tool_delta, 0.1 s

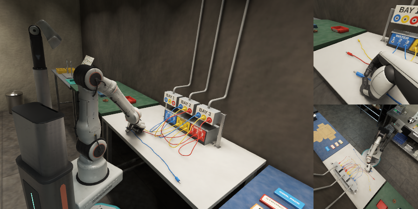R -144 688 1218, -39 88 27, 58 1 81, 0, tips 25 53 155, 26 77 157, 9 61 105, -14 57 94, -30 55 84. Base. Camera 686, 3 35 94, 100 -9 0

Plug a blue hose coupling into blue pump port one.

R499498502501500500500t499503500i500501500m500500500r500500500l500501499 B500500500
